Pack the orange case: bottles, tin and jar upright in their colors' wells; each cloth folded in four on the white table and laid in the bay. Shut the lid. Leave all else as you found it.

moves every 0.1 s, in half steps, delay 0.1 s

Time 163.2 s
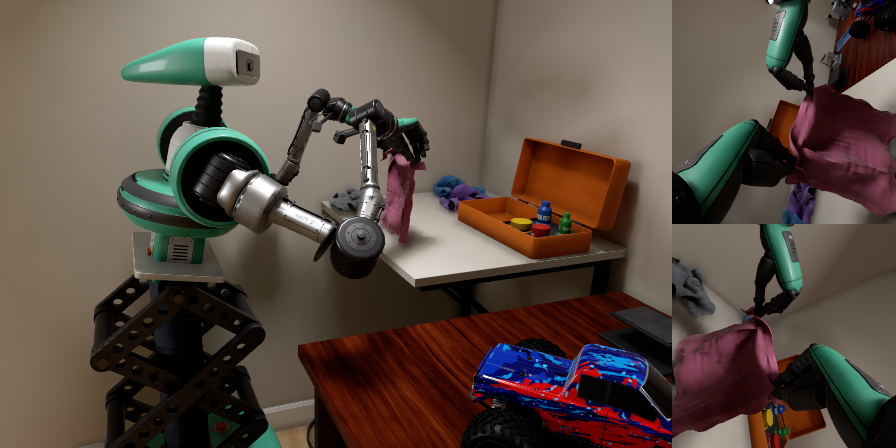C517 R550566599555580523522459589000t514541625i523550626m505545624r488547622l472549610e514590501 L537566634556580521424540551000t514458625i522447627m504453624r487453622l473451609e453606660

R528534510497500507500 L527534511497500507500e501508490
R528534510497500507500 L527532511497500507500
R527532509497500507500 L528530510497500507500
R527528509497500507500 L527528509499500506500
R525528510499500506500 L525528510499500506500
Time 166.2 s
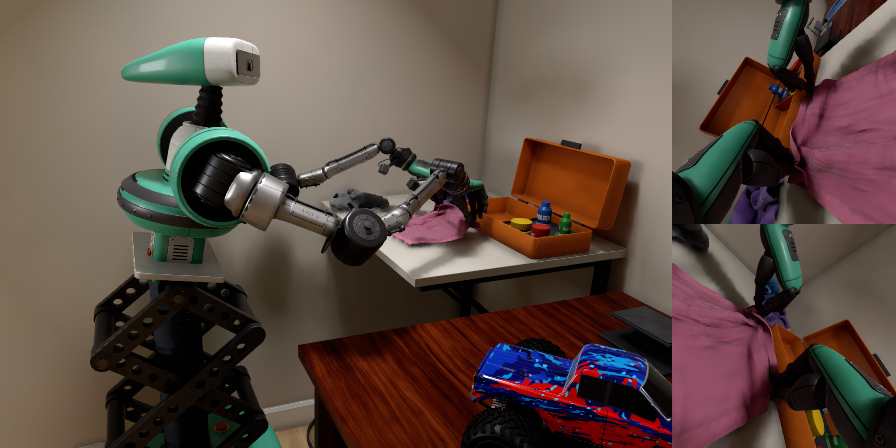C517 R592606615538591516529471591000t514541625i523550626m505545624r488547622l472549610e515592523 L579606649539591515417528548000t514458625i522447627m504453624r487453622l473451609e463597656

hold
R494492499498500501500 L494494499498500501500
R492486498498498504500 L492488498
R488478496497498507500 L489480498498500504500
R484476494497498509500 L483476497497498507500
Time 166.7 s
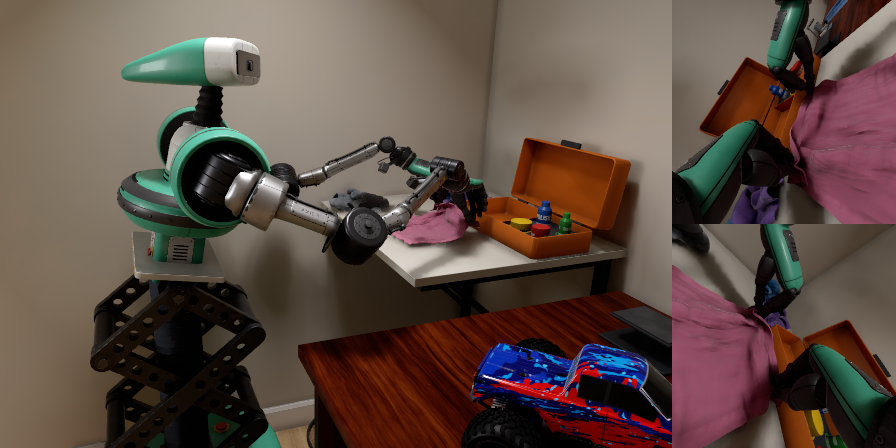C517 R590604614537592515529473592000t514541625i523550626m505545624r488547622l472549610e516590523 L578605649538591514417528548000t514458625i522447627m504453624r487453622l473451609e463597657

R477472494494498513500 L477472494497498509500
R472470494493496514500 L471472493497498509500
R470474494491494515500 L471478493495498510500
R470484494492494517500 L471488493495498510500
R471490493494494516500 L470490491495500510500
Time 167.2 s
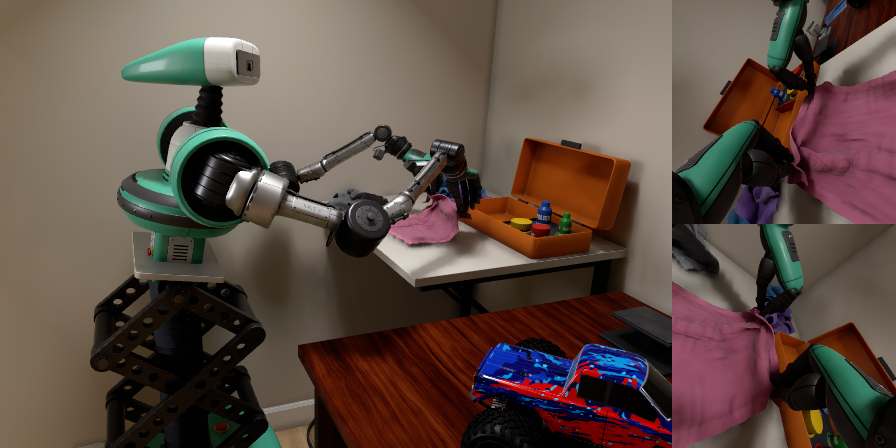C517 R583598612525596511528482594000t514541625i523550626m505545624r488547622l472549610e518586523 L571599647530595511414522545000t514459625i522447627m504453624r487453622l473451609e462595658

R470494491494494516500 L467494490497500509500
R469494489494494516500 L468494492497498509500
R468494492492494517500 L468494492495498510500
R468496492492492517500 L467496490495500510500
R470498494494492516500e504488499 L470498491497500509500
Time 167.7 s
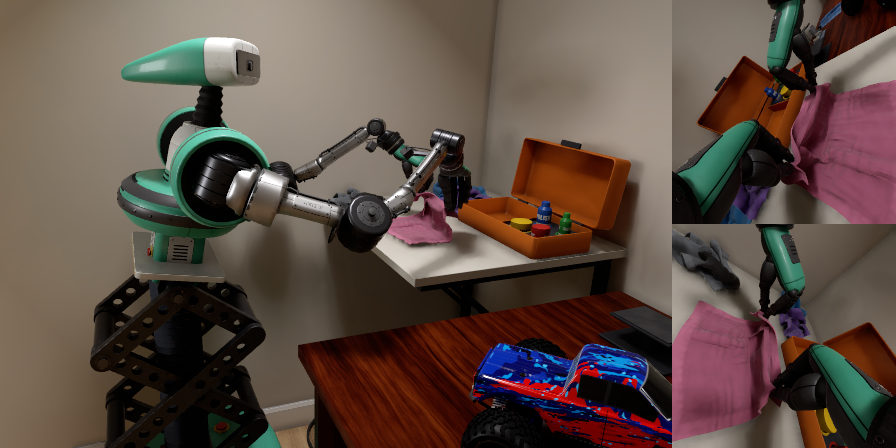C517 R576597610511599506525491596000t514541625i523550626m505545624r488547622l472549610e518584524 L563597645523597508412517544000t514459625i522447627m504453624r487453622l473451609e460596660

R471502493494494516500 L471502493497498509500
R473506491494494516500 L471506493497498509500
R471512493494492516500 L471512493497498509500
R471516493494492516500 L471516493497500509500
R477516494494494513500 L477514494495500508500
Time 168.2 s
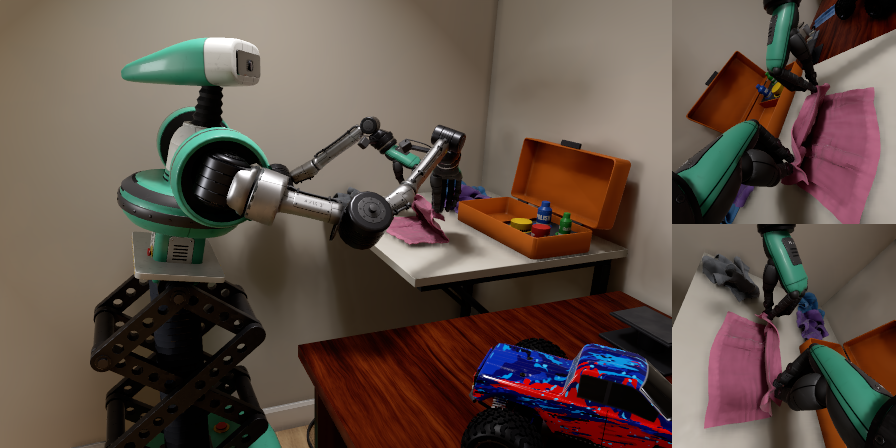C517 R566599608495600499518502598000t514541625i523550626m505545624r488547622l472549610e518583524 L554599642514599505410511542000t514459625i522447627m504453624r487453622l473451609e457599661

R482514495497494509500 L482514495497498507500
R488510496497496507500 L489508498
R493506497499498506500 L492506498499500503500
R497502499
hold
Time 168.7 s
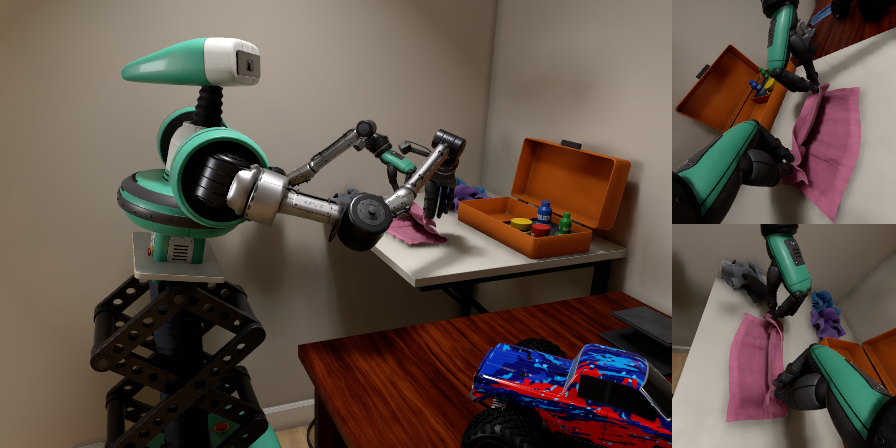C517 R563602606488599496514505599000t514541625i523550626m505545624r488547622l472549610e518584524 L550602641510599503409508541000t514459625i522447627m504453624r487453622l473451609e455601662

hold
hold
Le505506490
Le510518467
L499502498e515526450
Le518524443
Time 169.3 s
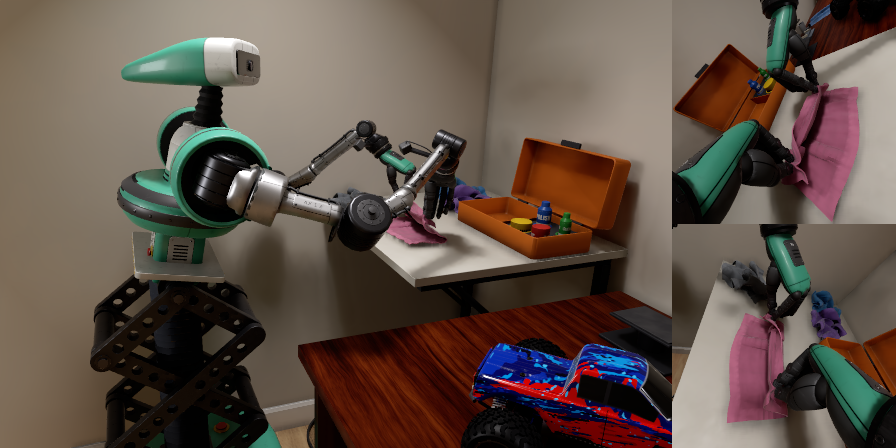C517 R562602607488599497514505599000t514541625i523550626m505545624r488547622l472549610e518584525 L550602641510600502409508541000t514459625i522447627m504453624r487453622l473451609e457604656

Le519520442
L499500498e518514447
Le511506469
hold
hold
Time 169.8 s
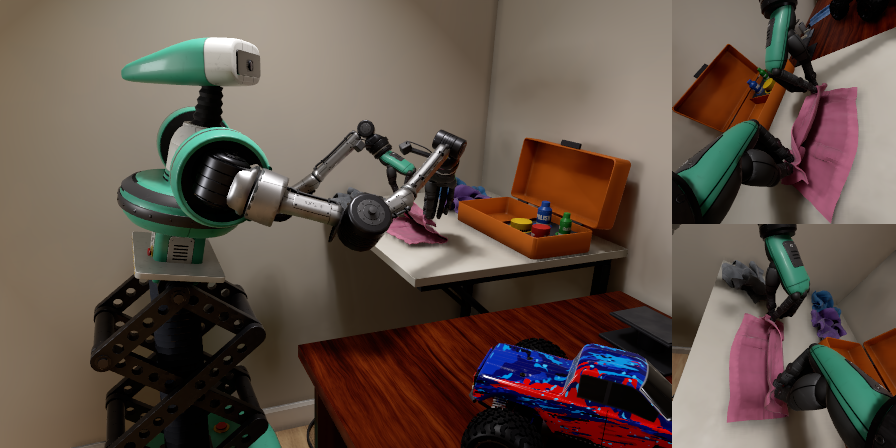C517 R562602607488599497514505599000t514541625i523550626m505545624r488547622l472549610e518584525 L550602641510599503409508541000t514459625i522447627m504453624r487453622l473451609e460608645

hold
R497502499499498503500 L497502499501502502500
R496504498 Le496500512
R493504497499498506500 L494504499
R491506497498496508500 L492506498498502501500e490502518
R489506498498494511500 L488508496499504503500e487500520
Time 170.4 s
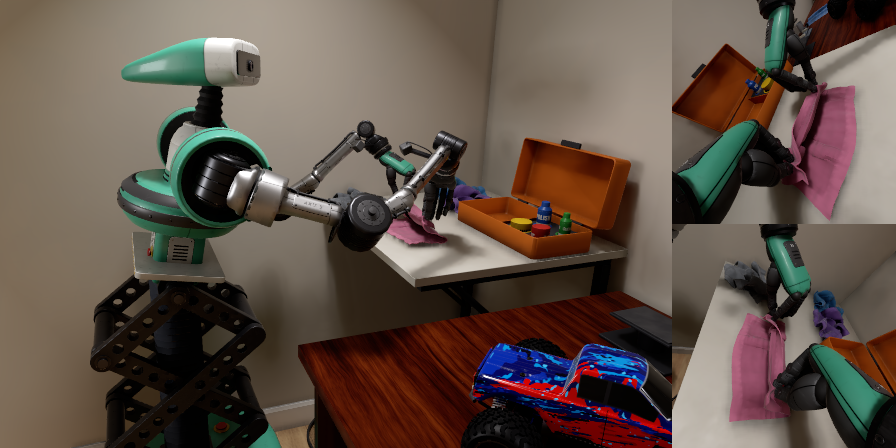C517 R561603606485599496513506599000t514541625i523550626m505545624r488547622l472549610e518585525 L549603641509600503410507542000t514459625i522447627m504453624r487453622l473451609e459608648

R488510496496492512500 L486510497499504503500e486502519
R488510496496492512500 L486512497499506503500e488504515
R488512496497492514500 L487512499499506503500e488502515
R491512497497492514500 L489512498499504503500e488500515
R491510497497494514500 L491510497499504503500e488500515
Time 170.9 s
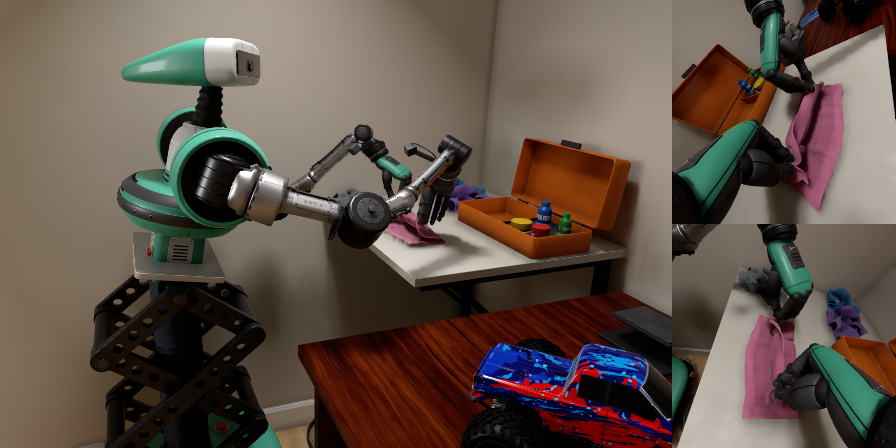C517 R558606605474596491504510599000t514541625i523550626m505545624r488547622l472549610e518584528 L546606640506600502412504546000t514459625i522447627m504453624r487453622l473451609e456608652

R489512498496494512500 L489510498499504503500e491500515
R489512498496492512500 L489510498499506503500e491500515
R491512497499492513500 L491512497499506503500e492502510
R491512497499494513500 L492512498499506503500
R493512497499494513500 L492512498498508501500
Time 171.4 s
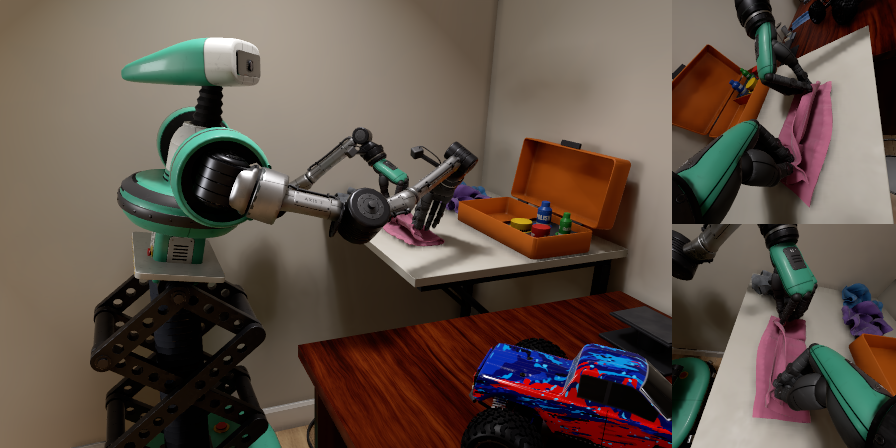C517 R555609604463592487497513599000t514541625i523550626m505545624r488547622l472549610e518583532 L543610639504600502414502551000t514459625i522447627m504453624r487453622l473451609e453609655

R493512497497492514500 L492512498498508501500
R492510498498492516500e499480517 L492512498499508503500
R493510497500494514500e502480513 L492512498499508503500
R495512496499494513500 L493510500499508503500
R493512497499494513500 L493510500499508503500
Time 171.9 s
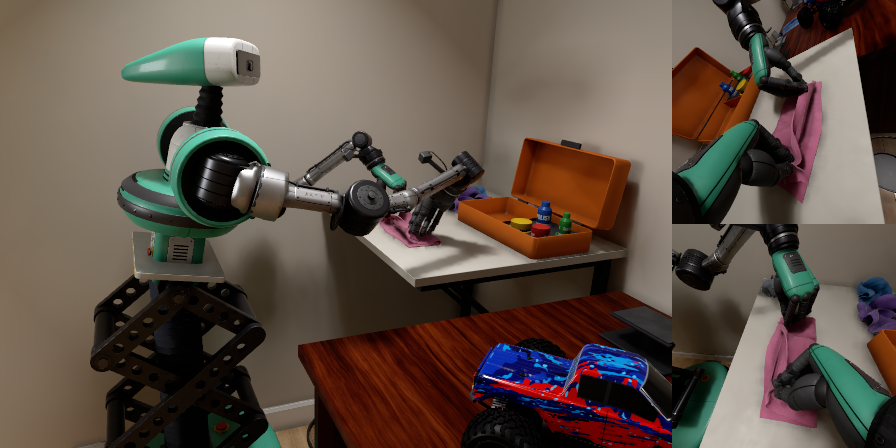C517 R553612604453587483489513599000t514541625i523550626m505545624r488547622l472549610e518579536 L541613639502600501417501556000t514459625i522447627m504453624r487453622l473451609e452610656

R494510499498494511500 L496508501
R496506501498496508500 L497508499500504500500
R497504499499498506500 L497504499500504500500
R499502498501498504500 L497504499
R499500498
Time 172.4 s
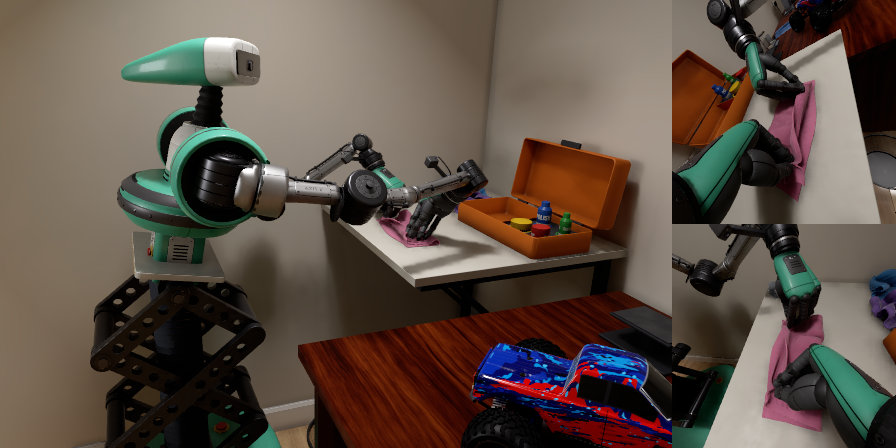C517 R552614603446582480484514598000t514541625i523551626m505546624r488546622l472549610e517576542 L540615639501600500420501560000t514459625i522447627m504453624r487453622l473451609e451610656

hold
hold
hold
R500498500501500497500 L501496502
R500494500 L501494502
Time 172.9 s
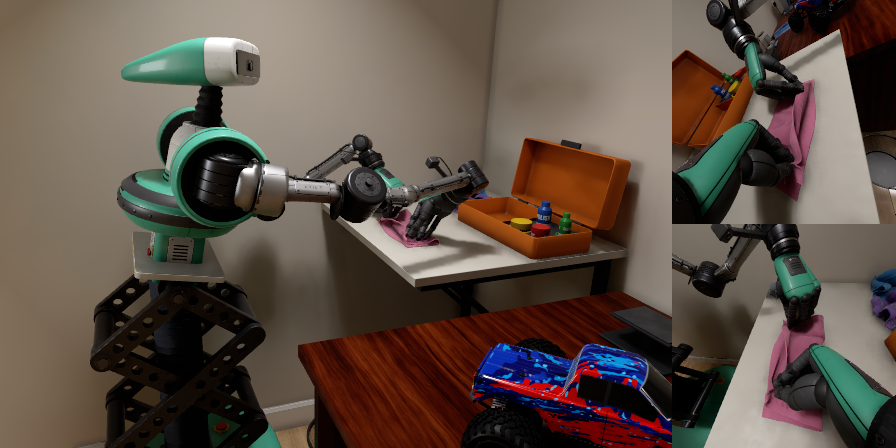C517 R552614603446582480483513598000t514541625i523551626m505546624r488546622l472549610e516575542 L540615639501600500420501561000t514459625i522447627m504453624r487453622l473451609e451610656

R502490499501502494500 L503492501
R503486501502502492500 L504488502501498497500
R503482501502502489500 L506482501
R504478502504504488500 L507480503501498497500
R507478500503504486500 L508480502501496497500
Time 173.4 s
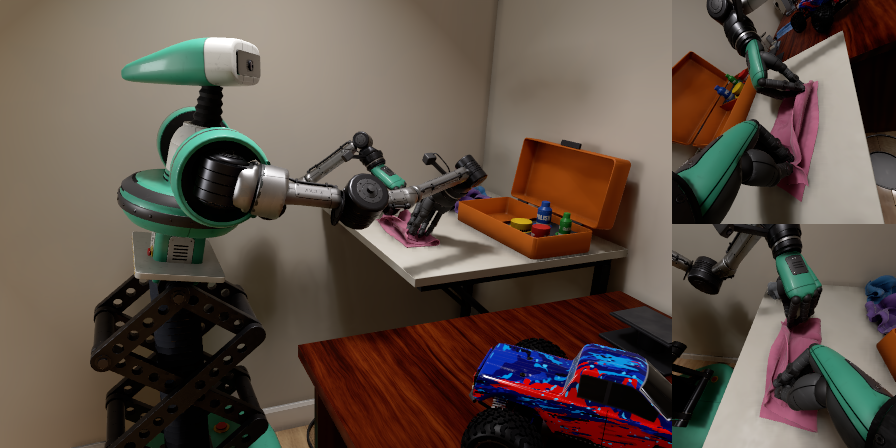C517 R552611604452586482486513598000t514541625i523551626m505546624r488546622l472549610e518578537 L541612639502600500420502560000t514459625i522447627m504453624r487453622l473451609e453608656

R508480502503504486500 L509482503502496496500
R509482503503504486500 L509482503
R509482503503504486500 L509482503501498497500
R509484503503504486500 L509484503501496497500
R510486505504504488500 L509486503501496497500
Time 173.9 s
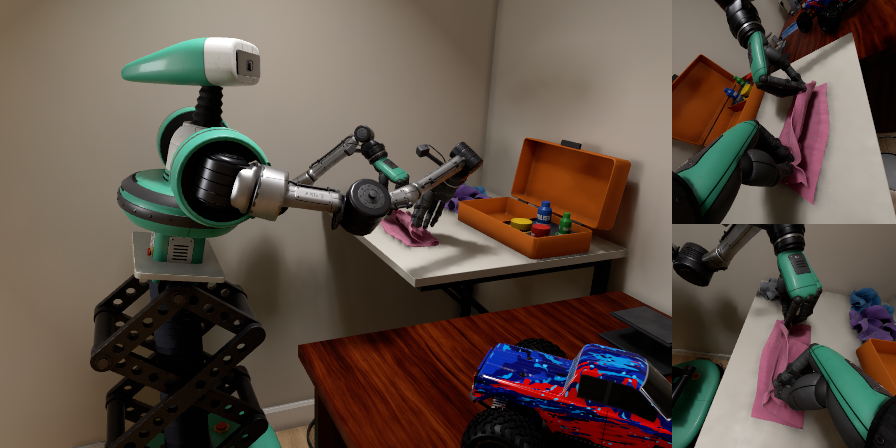C517 R555607604462591486491512599000t514541625i523551626m505546624r488546622l472549610e518579533 L544608640505600501418503558000t514459625i522447627m504453624r487453622l473451609e455607656

R512488504504504488500 L511488502502498496500
R513490506503504486500 L512488504502498496500
R516492506503506486500 L516488506501496497500
R519492507503506486500 L519488507501496497500
R524494508504508488500 L522488507501498494500
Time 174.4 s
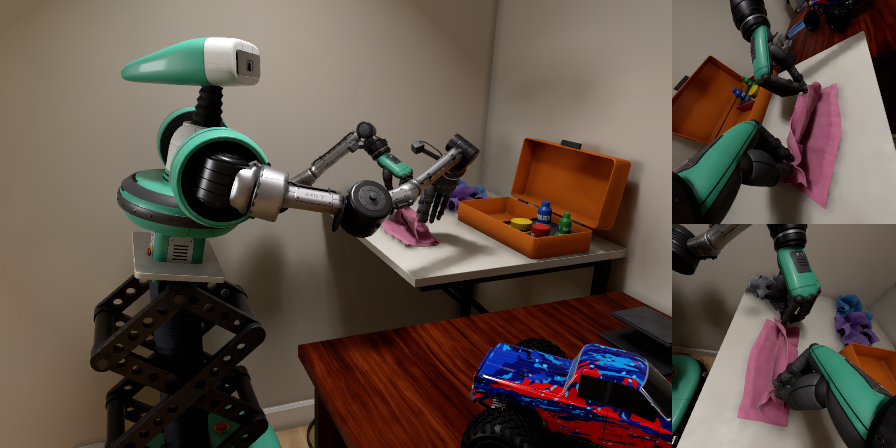C517 R559604606473596490497509600000t514541625i523551626m505546624r488546622l472549610e519579531 L547605641507600502417505555000t514459625i522447627m504453624r487453622l473451609e457604656

R528494510502508489500 L524488508
R529494512502508489500 L525488510502498496500
R528494510503508486500 L525490510501498494500
R525496510503508486500 L522492507501498494500
R522496507502508489500 L519492507502498496500
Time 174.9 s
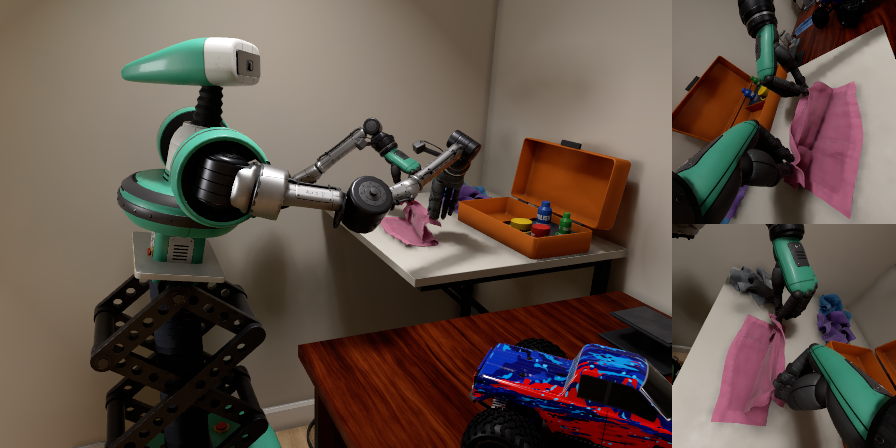C517 R567603609483598495505506600000t514541625i523551626m505546624r488546622l472549610e519577532 L554602644511599504416507554000t514459625i522447627m504453624r487453622l473451609e460600656

R513498506502506492500 L512496504
R506502501 L506502501
R496510498499498503500 L494510499498502501500
R489516498498496508500 L488518496498504504500
R483522497496494512500 L482524495499504506500
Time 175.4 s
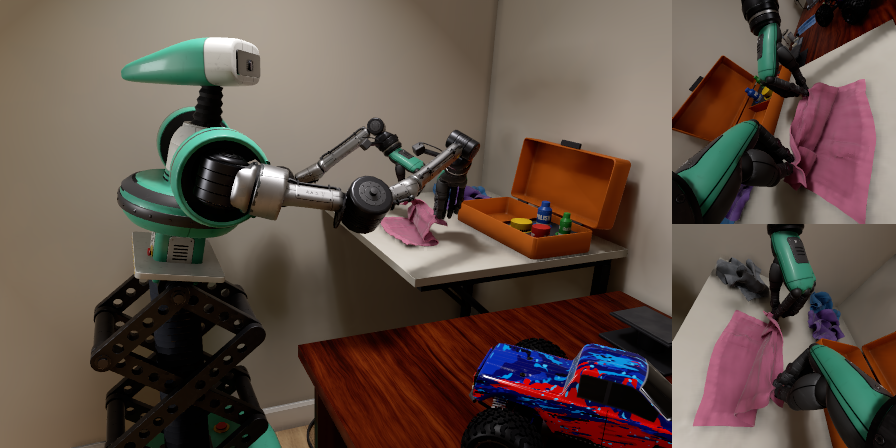C517 R570603610488599496509505599000t515541625i523551626m505546624r488546622l472549610e519577532 L557602644512599504416508554000t514459625i522447627m504453624r487453622l473451609e461599655

R482526495496494512500 L478530493499506506500
R482524495497494514500 L478528493497506507500
R484520494497494514500 L480524494497506507500
R485516495497494514500 L481520496499506506500
R485516495497494514500 L480520494499506506500
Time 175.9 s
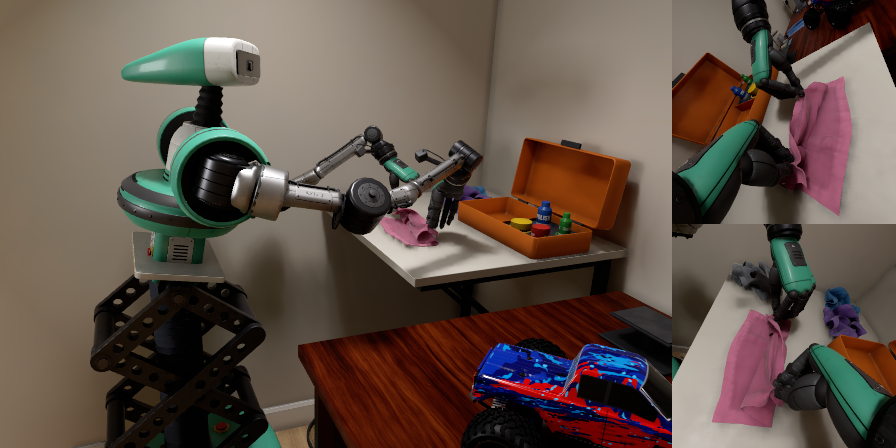C517 R565610609476597492503509600000t515541625i523551626m505546624r488546622l472549610e518578534 L552609643507600502418505558000t514459625i522447627m504453624r487453622l473451609e458603656

R487514494496494512500 L480520494499506506500
R487514494496494512500 L481518493499508506500
R488512496498496511500 L484514494499506506500
R491508497497498509500 L485510495498504504500
R493506497497498507500 L488506496
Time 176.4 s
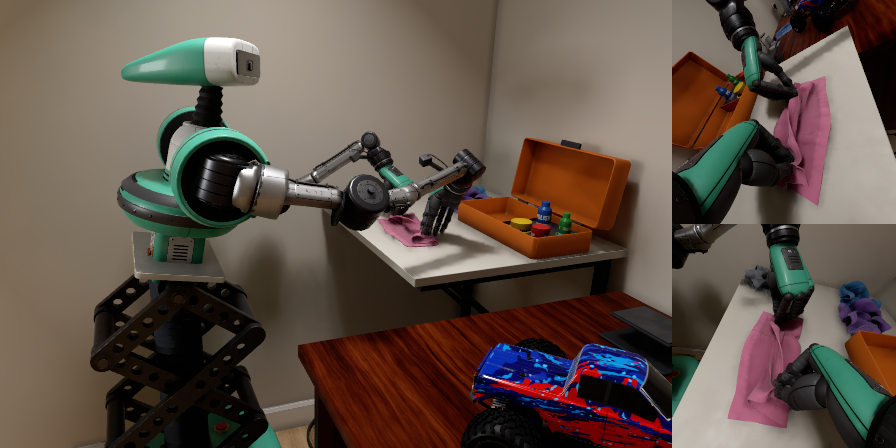C517 R561614608465593488496512599000t514541625i523551626m505546624r488546622l472549610e517577539 L546614641502600501422501563000t514459625i522447627m504453624r487453622l473451609e455606656

L493504497499502503500
hold
hold
hold
hold
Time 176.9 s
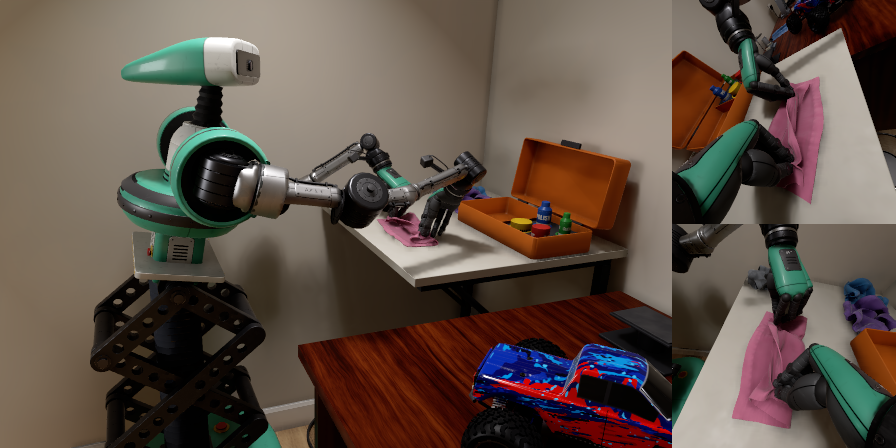C517 R561614607463592486495513599000t514541625i523551626m505546624r488546622l472549610e517577539 L545615640500600500423500564000t514459625i522447627m504453624r487453622l473451609e455607656

R499496498502500499500 L500498500
R499492498502500496500 L500494500501500497500
R499488498503500493500 L500490500501498497500
R500484500503502491500 L501488502501498497500
R500478500504502488500e506506470 L504484502501498497500
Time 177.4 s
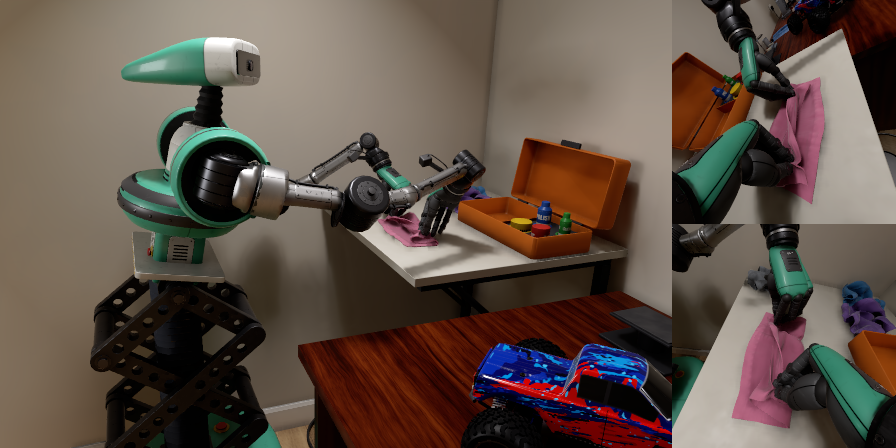C517 R560613607466593488495511599000t514541625i523551626m505546624r488546622l472549610e518578537 L545614640501600500422501563000t514459625i522447627m504453624r487453622l473451609e455607656

R499476498505502485500 L506480501502496496500
R499474498505502485500 L506480501502496496500
R502474499505502485500 L506480501501496494500
R502476499506502484500 L506482501501496494500
R502480499506504484500 L506482501502496496500
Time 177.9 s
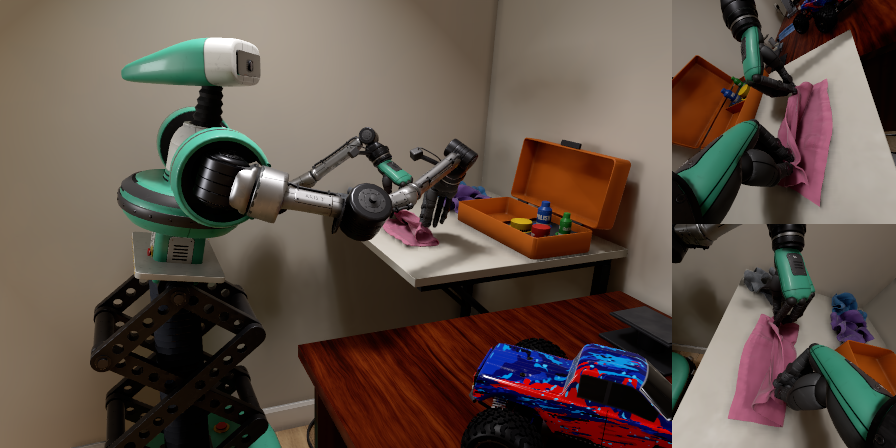C517 R561606607480598493499507600000t515541625i523551626m505546624r488546622l472549610e519581528 L547609641506600501420504560000t514458625i522447627m504453624r487453622l473451609e456605656

R502482499506504487500 L507484500502498496500
R502482499506502487500 L508486502502498496500
R502486499506502484500 L508486505501496494500
R503490501505502482500 L509486503501496494500
R503494501505502485500 L509488503501496494500
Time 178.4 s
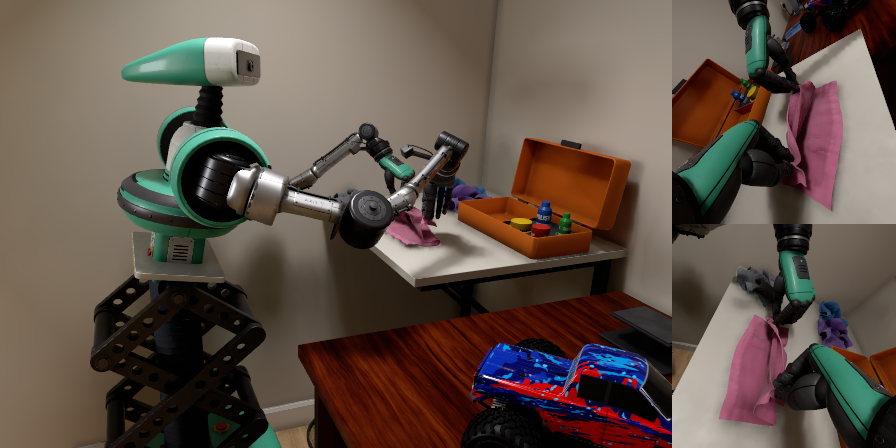C517 R562602607494600499503501600000t515541625i523551626m505546624r488546622l472549610e519583522 L549605642510599503419506558000t514458625i522447627m504453624r487453622l473451609e457604656

R504496499505502485500 L511492502
R507498500506504484500 L512492504502498496500
R510498501506504484500 L517492503503498493500
R514498503507502486500 L520490506503496493500
R517498503507502486500 L522490507501496494500
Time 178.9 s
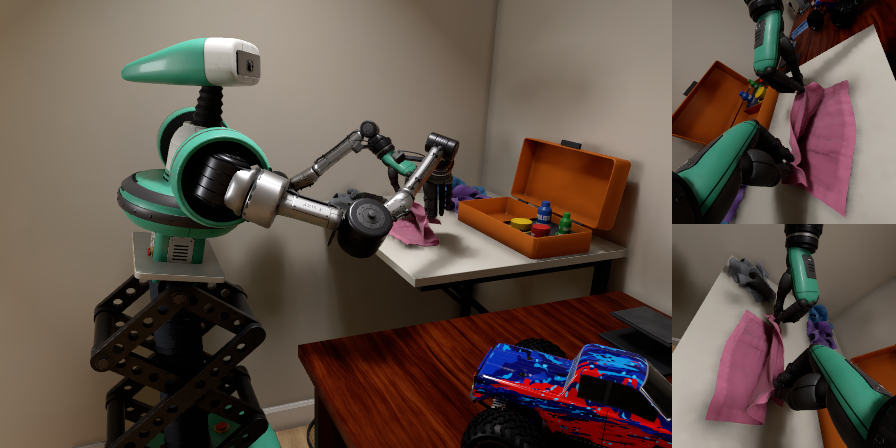C517 R564602608507600504505496600000t515541625i523551626m505546624r488546622l472549610e518586518 L552603642514599505418509556000t514458625i522447627m504453624r487453622l473451609e458603656

R519500504506502484500 L522492507501498494500
R520500506506502484500 L523494506501498494500
R523500506506504484500 L525492505503498493500
R526500507506504484500 L525492505503498493500
R527500509506502484500 L523496506503498493500e504486507
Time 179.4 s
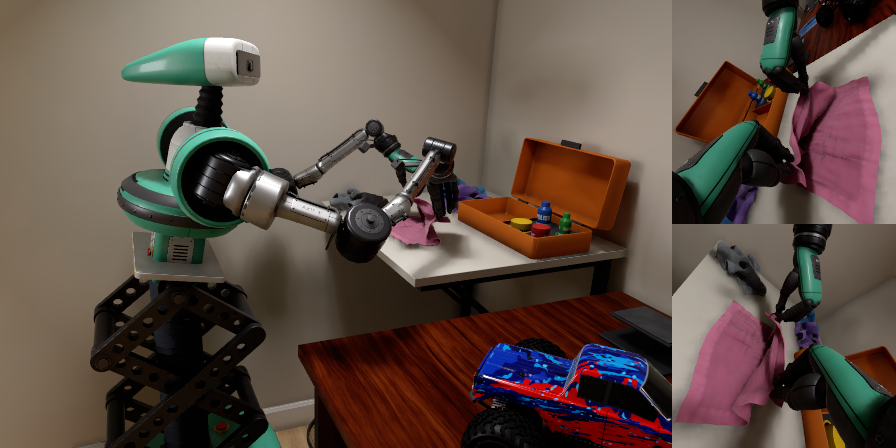C517 R570601609521597510507489599000t515541625i523551626m505546625r488546622l472549610e517587516 L559601644518598507417512554000t514458625i522447627m504453624r487453622l473451609e461600655

R527502509507502486500 L524496508502498492500e502486511
R526502507507504486500 L524496508500498493500e504488507
R523502506507504486500 L522500505501498494500
R526506507507504486500 L523504506503496493500
R528514506507506488500 L526508507503496491500
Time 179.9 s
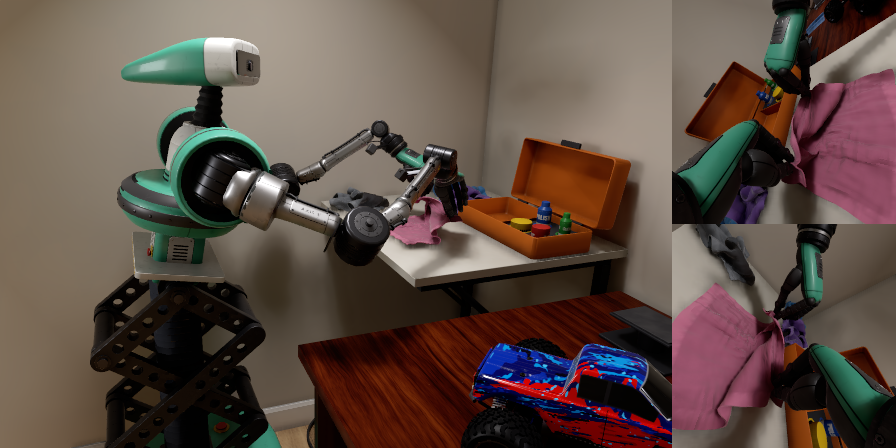C517 R579602612535592516508480598000t515541625i523551626m505546625r488546622l472549610e517590516 L567600646524597509417516553000t514458625i522447627m504453624r487453622l473451609e463597656

R528524506507506488500 L525516505502496489500
R527530509507506488500 L522520505502498489500
R524530508505504490500 L519520507502498492500
R519524504505504492500 L515516505501498494500e498500504
R514516503504502495500 L511512502502498496500e497496509
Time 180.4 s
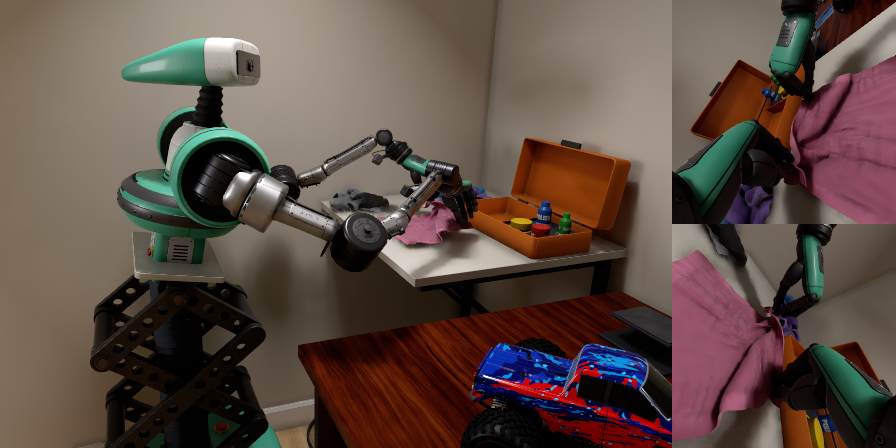C517 R586608614545587519510474596000t515541625i523551626m505546625r488546622l472549610e515593517 L573605648532594511417522551000t514458625i522447627m504453624r487453622l473451609e463598655

R508508502502502496500 L507508503e495496510
hold
R500502500 L500498500499500498500
hold
hold
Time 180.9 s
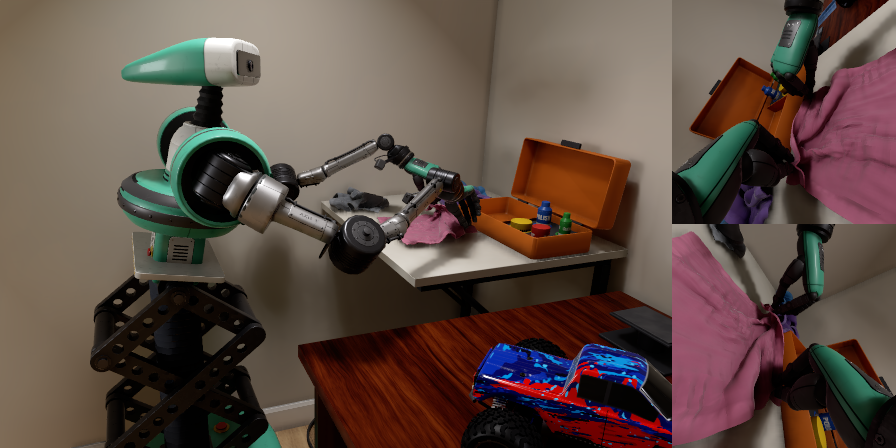C517 R588610615547586520511472595000t515541625i523551626m505546625r488546622l472549610e515594518 L574606648533594512417523551000t514458625i522447627m504453624r487453622l473451609e462597657

R497494499501500497500 L500496500
R497486499501498497500 L500492500
R497480499501498494500 L497486499
R497474499502496492500 L497482499
R493470497501496490500 L498478501
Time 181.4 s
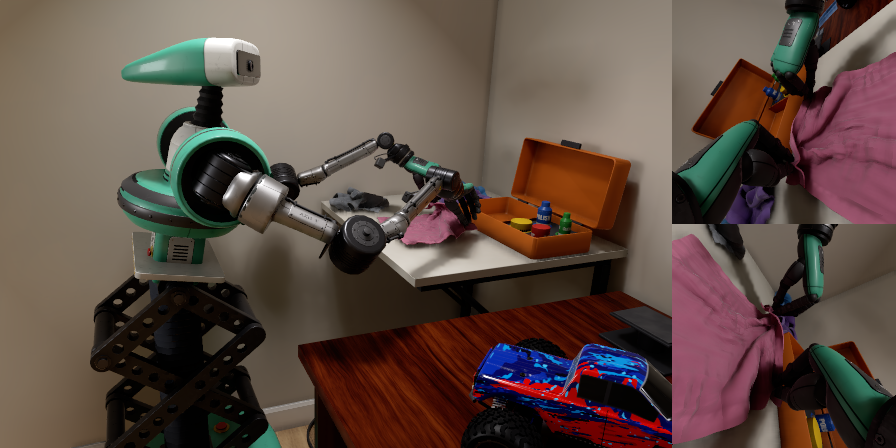C517 R588607615549584521509471595000t515541625i523551626m505546625r488546622l472549610e515594517 L574604648534593512417523551000t514458625i522447627m504453624r487453622l473451609e463596657

R492466495501496487500 L498476501
R491470497501496487500 L497478499
R489476498501494487500 L496480498
R488482496500494486500 L494484499499498503500
R485488495502496484500 L493490500498498508500
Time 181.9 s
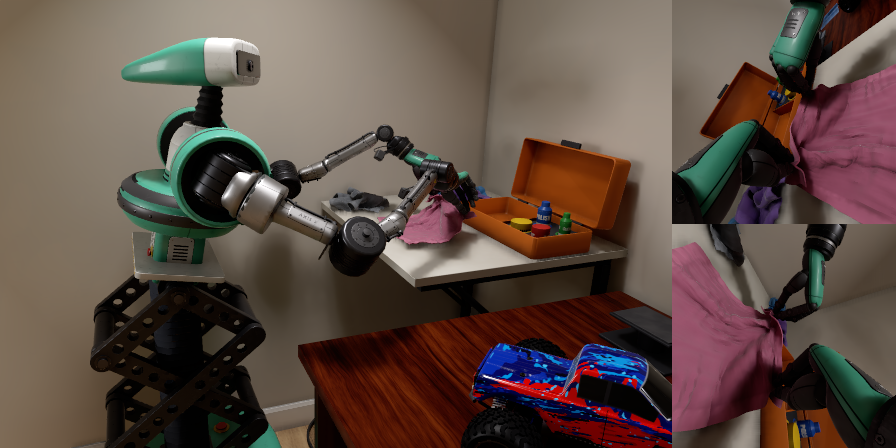C517 R586599614558578524501470595000t515541625i523551626m505546625r488546622l472549610e514594512 L574599648533593512417523551000t514458625i522447627m504453624r487453622l473451609e464594657

R480492494503496486500 L488490496498500508500
R478492493501496487500 L482490495497500507500
R476492492500496486500 L478490495497500507500
R474494493500496486500 L475492495498500508500
R472496494501496487500 L477494494498500508500
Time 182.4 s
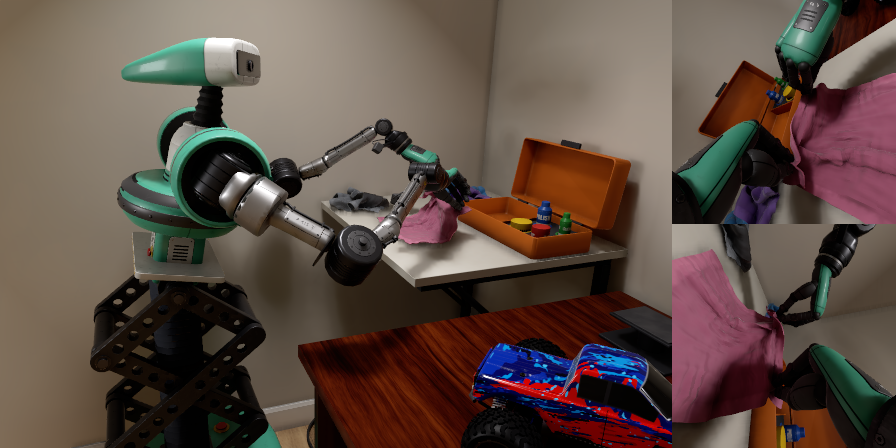C517 R580597612567569527494469595000t515542625i523551626m505546625r488546622l472549610e512597506 L569597647527596510415518550000t514458625i522447627m504453624r487453622l473451609e463593658

R473496491501496487500 L476494492497500507500
R473498491500496486500 L477496494495502508500
R473500491500496486500 L477498494495502508500
R471504493500496486500 L477500494498502508500
R471506493500496486500 L474504493498502508500
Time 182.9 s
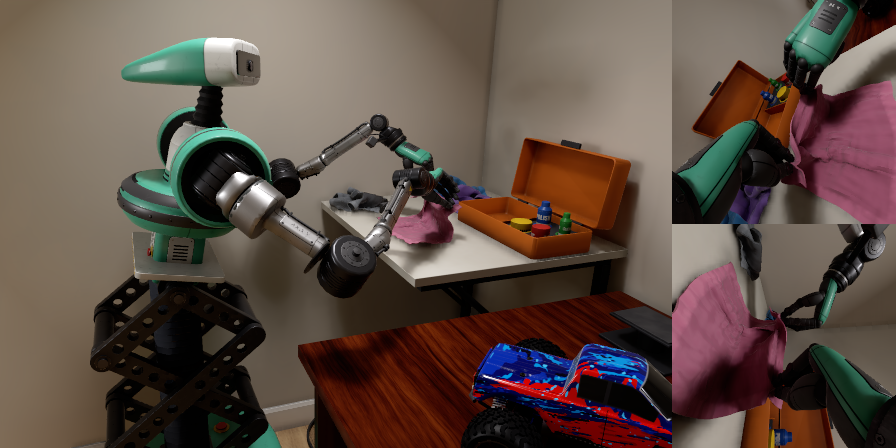C517 R573596610574560530486469594000t515542625i523551626m505546625r488546622l472549610e508600500 L563596645520598507414514550000t514458625i522447627m504453624r487453622l473451609e462594660

R471508493500498486500 L474506493498502508500
R471510493503498486500 L474508493497502507500
R471512493503498486500 L476510492495502508500
R471512493500496486500 L477514494497502509500
R471514493500496486500 L478514495498502508500
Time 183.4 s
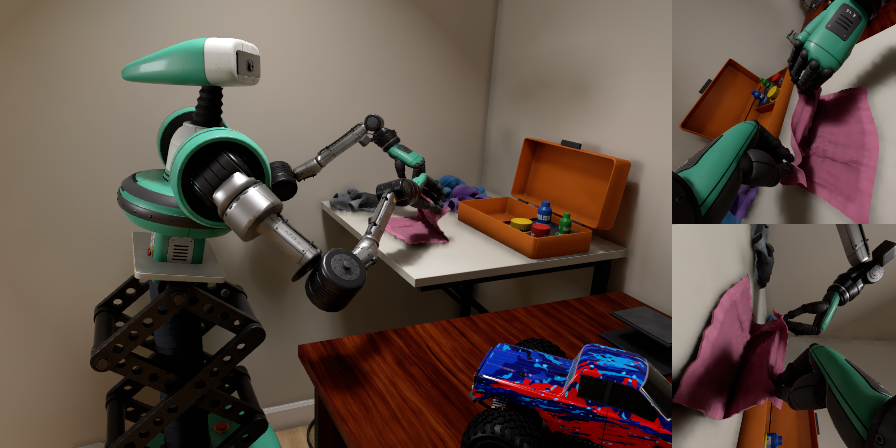C517 R566598608581549533480470593000t515542625i523551626m505546625r488546622l472549610e503605494 L556599643513599504415509551000t514458625i522447627m504453624r487453622l473451609e460597661

R471518493501498487500 L477514494498504508500
R474518493501498487500 L477518494497504507500
R474520493501498490500 L478522495499506506500
R474526493501500490500 L480524494499506506500
R474528493501500490500 L480524494498506504500
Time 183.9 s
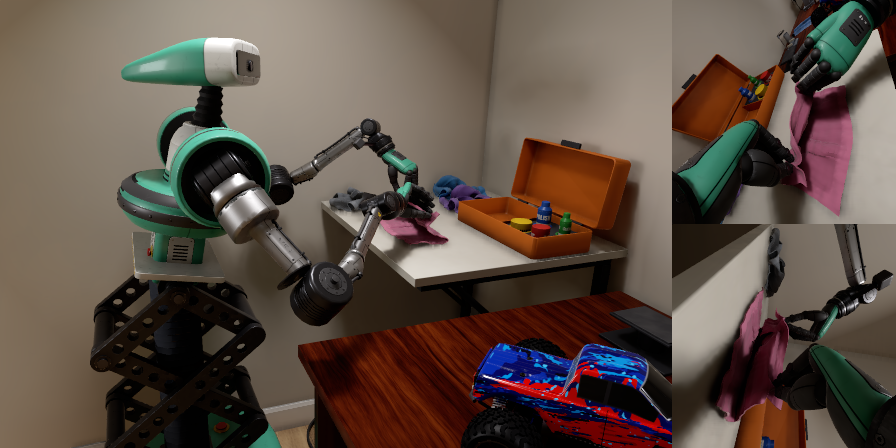C517 R559603606585539535475471592000t515542625i523551626m505546625r488546622l472549610e496611490 L550604642507600503416505555000t514458625i522447627m504453624r487453622l473451609e456600661

R477524494500498493500 L483522497499506503500
R482520495501498494500 L489520498499504503500
R489516498499500496500 L492514498499502503500
R494510499 L494510499
R497504499
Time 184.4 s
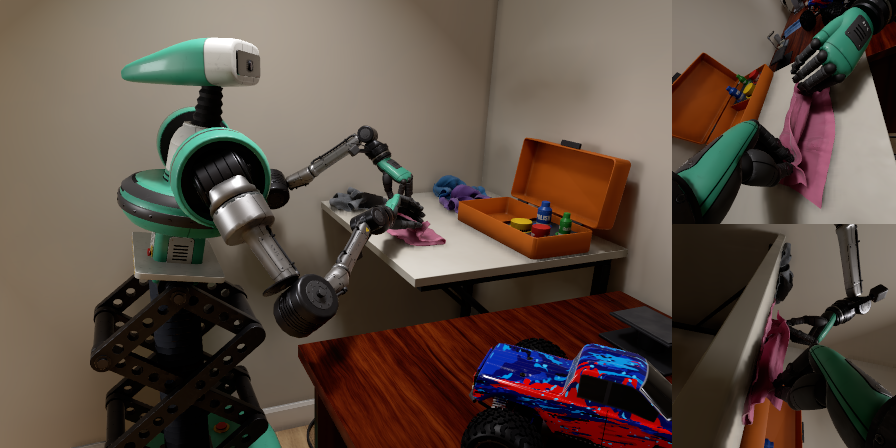C517 R554608605587534535473473592000t515542625i523551626m505546625r488546622l472549610e490614488 L546609641505600502418503557000t514458625i522447627m504453624r487453622l473451609e454603662

hold
hold
hold
R497500499501500497500 L497502499500502500500
R494500499 L494506499
R493500497 L493510500
